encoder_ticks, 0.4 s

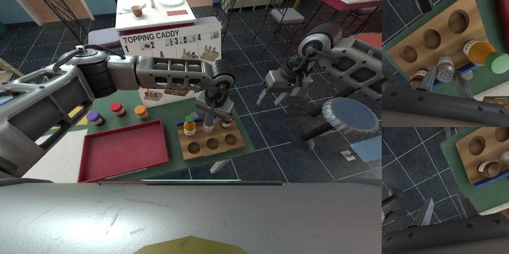R joints 54 60 -58 109 -106 96 -137, 409 -290 157, 0 -1 -100, -1 100 -1, 56. L joints 73 2 -94 88 -107 85 -122, 364 -74 102, 0 0 -100, 50 87 0, 41. Torso joints 477. Base. Head 0 62. Camera 104 0 531, 47 0 -88, 0 -100 0
2660,2733,1393,3292,838,3138,489,56,2879,2067,975,3051,831,3013,659,41,477,0,0,2048,2048,2753

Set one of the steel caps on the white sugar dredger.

2660,2732,1393,3289,838,3138,487,56,2866,2063,963,3036,821,3000,653,1,476,0,0,2048,2048,2753
